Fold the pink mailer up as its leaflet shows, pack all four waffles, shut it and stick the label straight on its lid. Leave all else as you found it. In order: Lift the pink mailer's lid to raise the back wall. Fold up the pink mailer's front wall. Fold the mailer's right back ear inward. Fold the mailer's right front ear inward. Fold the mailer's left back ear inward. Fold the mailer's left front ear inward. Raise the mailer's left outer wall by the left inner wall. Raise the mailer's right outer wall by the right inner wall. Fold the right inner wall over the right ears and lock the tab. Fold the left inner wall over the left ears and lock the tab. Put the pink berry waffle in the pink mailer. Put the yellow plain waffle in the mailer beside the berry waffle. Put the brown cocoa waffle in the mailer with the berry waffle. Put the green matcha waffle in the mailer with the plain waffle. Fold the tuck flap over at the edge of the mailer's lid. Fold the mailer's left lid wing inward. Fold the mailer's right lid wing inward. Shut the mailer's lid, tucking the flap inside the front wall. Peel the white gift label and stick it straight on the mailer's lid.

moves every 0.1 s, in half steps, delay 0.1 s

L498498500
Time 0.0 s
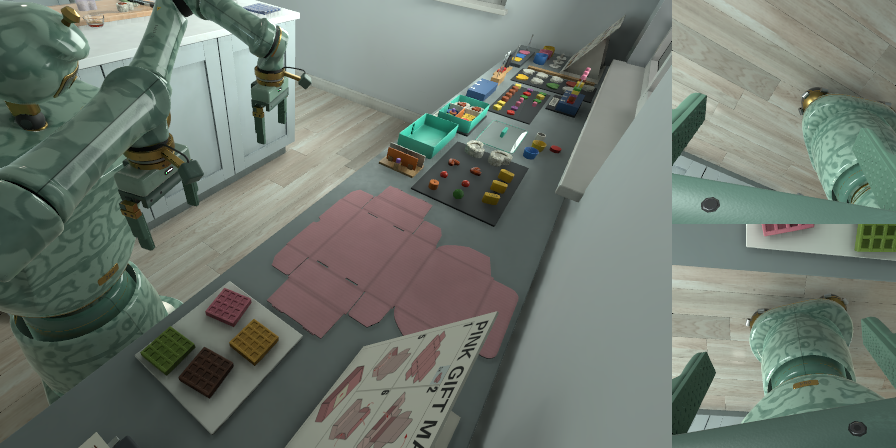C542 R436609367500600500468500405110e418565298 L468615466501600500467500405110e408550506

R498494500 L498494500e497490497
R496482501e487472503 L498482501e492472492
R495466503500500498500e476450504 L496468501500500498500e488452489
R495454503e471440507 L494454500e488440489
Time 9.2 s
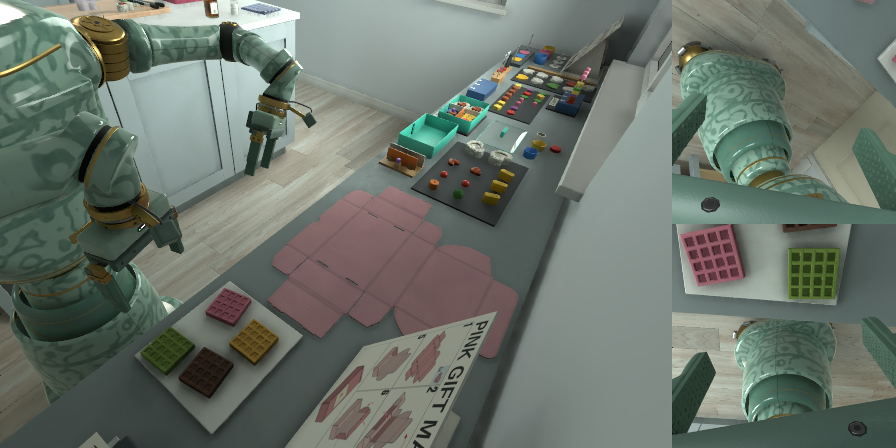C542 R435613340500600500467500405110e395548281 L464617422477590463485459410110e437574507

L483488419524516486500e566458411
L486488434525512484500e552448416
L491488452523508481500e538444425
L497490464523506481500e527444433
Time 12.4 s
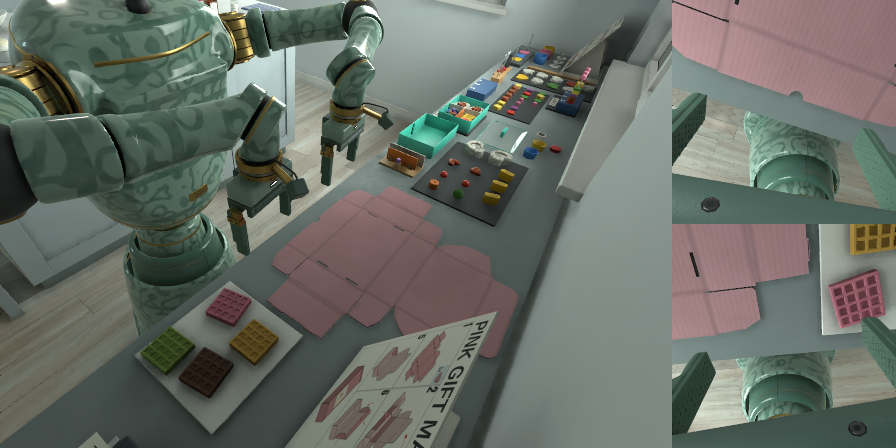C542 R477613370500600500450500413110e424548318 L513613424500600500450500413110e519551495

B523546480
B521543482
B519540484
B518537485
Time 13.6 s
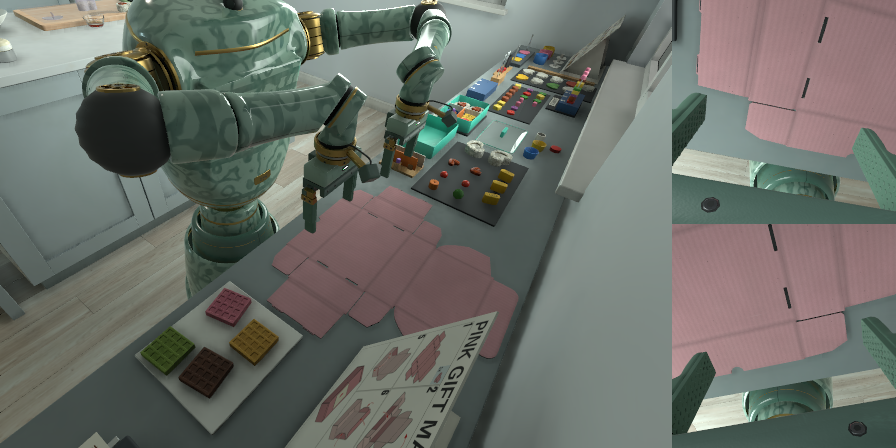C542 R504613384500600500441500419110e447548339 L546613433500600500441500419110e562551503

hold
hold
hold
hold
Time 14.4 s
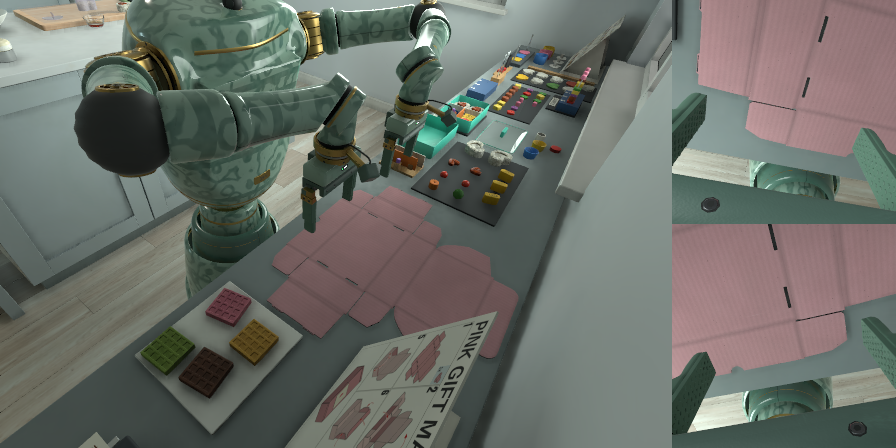C542 R503613384500600500441500419110e447548339 L546613433500600500441500419110e562551504

E415498
E387497
E374496
E378496
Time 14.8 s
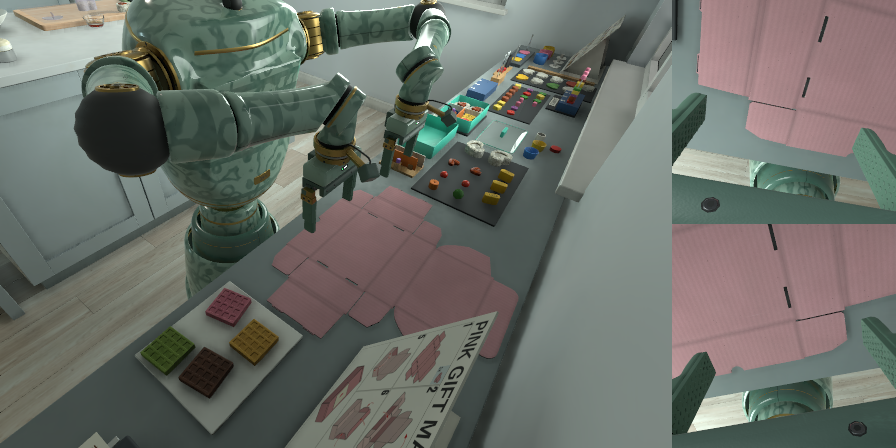C542 R503613384500600500441500419110e447548339 L546613433500600500441500419110e562551504

E399497
E434498
hold
hold
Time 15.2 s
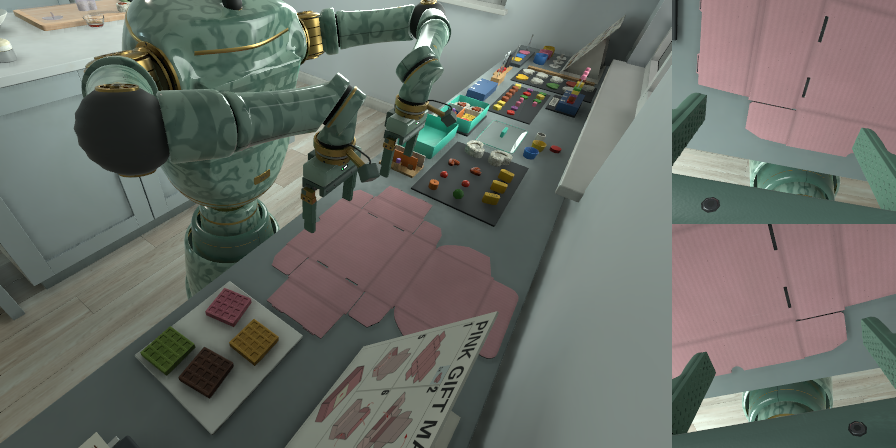C542 R503613384500600500441500419110e447548339 L546613433500600500441500419110e562551504

hold
hold
hold
hold
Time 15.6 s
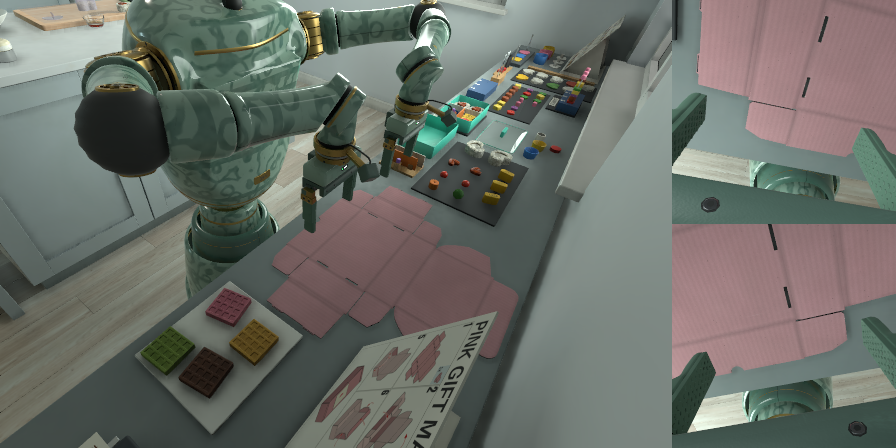C542 R503613384500600500441500419110e447548339 L546613433500600500441500419110e562551504

R515506492495500493500 L516504485499500499500
R532514482489500485500 L538510467496500496500
R548522473484500478500 L556518448493500493500
R559526469481500476500 L564520439491500492500
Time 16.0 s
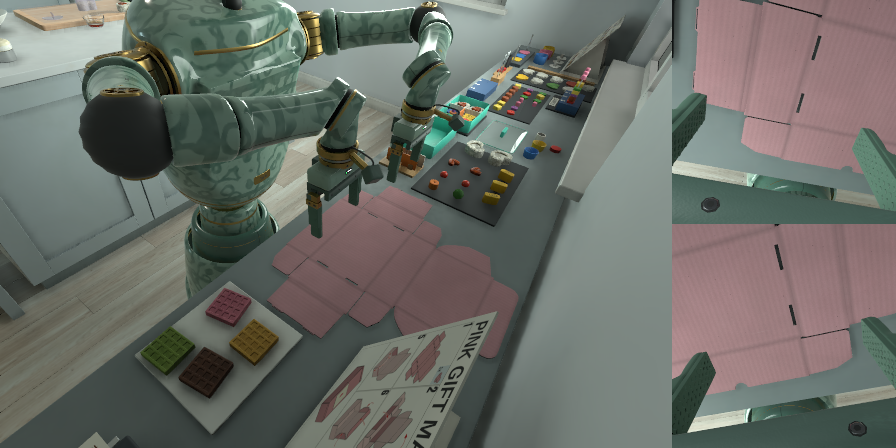C542 R508615381507600495441500419110e448549339 L551614429502600498441499419110e562552502

R562528466480500474500 L570520436491498492500
R562528466480500471500 L574522435491498492500
R563528465478500470500 L572522433492500491500
R565528466478500470500 L571520435491500489500
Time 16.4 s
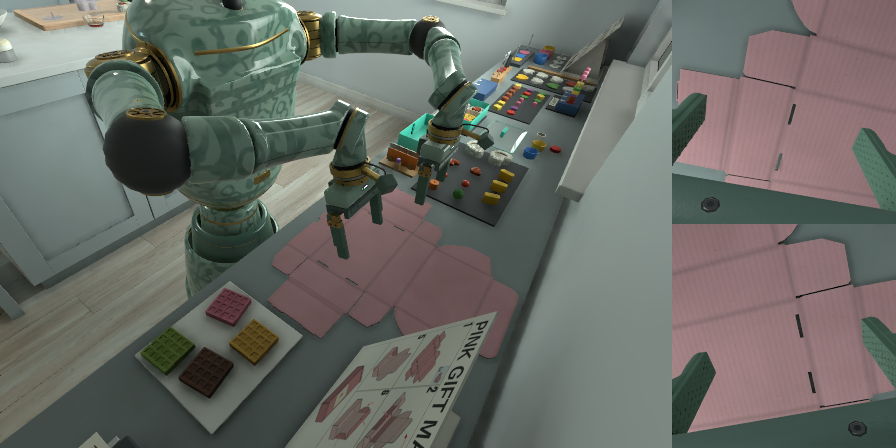C542 R521621374526595481441500419110e451555340 L566619415507600493442498419110e562558493

R562528466480500471500 L571520435490500491500
R562528466480500471500 L574522435490500491500
R564532463478500470500 L574528435490500491500
R564536463478500473500 L567534436490498491500
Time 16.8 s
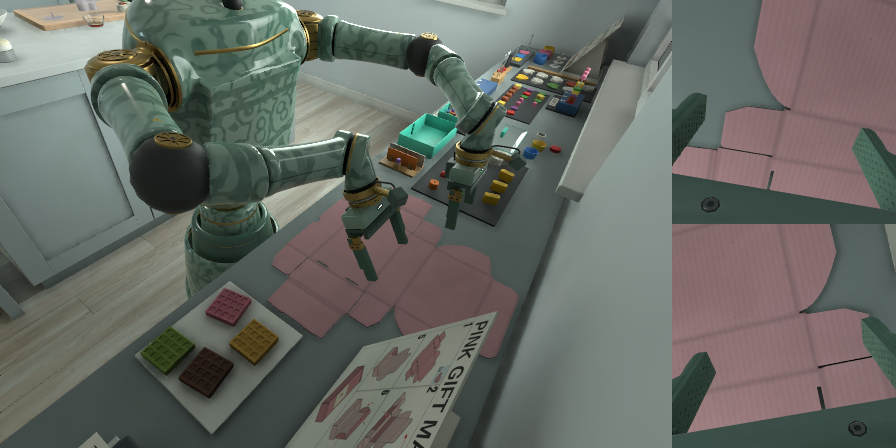C542 R535628367544584468441500419110e455563341 L582624401512598487441497419110e559564481

R562548466481500476500 L551552452494498492500
R556560467486500480500 L536570468495500493500
R538560475492500488500 L520570483
R525552484 L505558494
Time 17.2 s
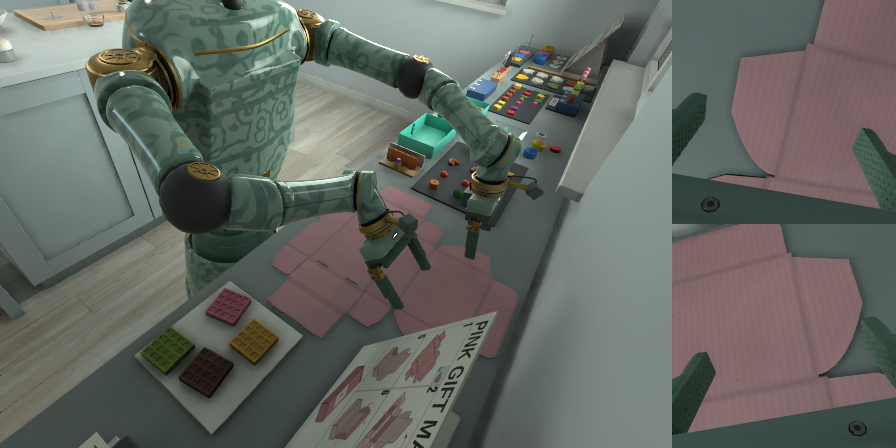C542 R548639360556572459441500419110e460574344 L592636392516597483442496419110e553573468

R509530492 L500534500
hold
hold
hold
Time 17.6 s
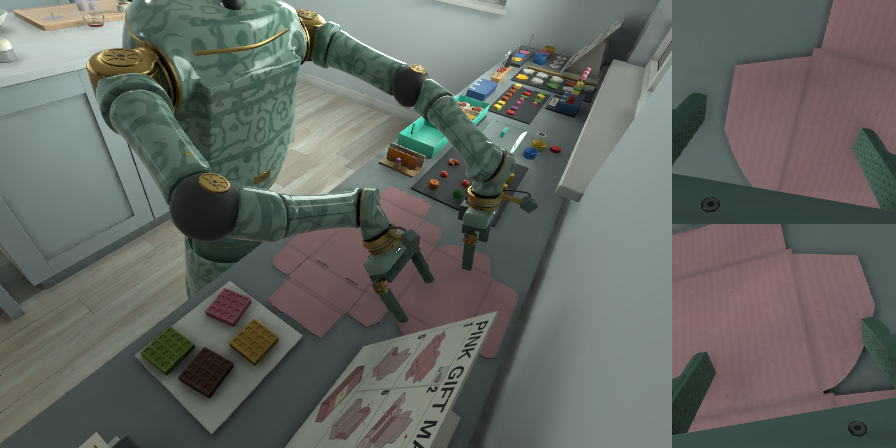C542 R550644358557571459441500419110e461580346 L592642392517597483441496419110e551578466

hold
hold
hold
R500498500 L497496500
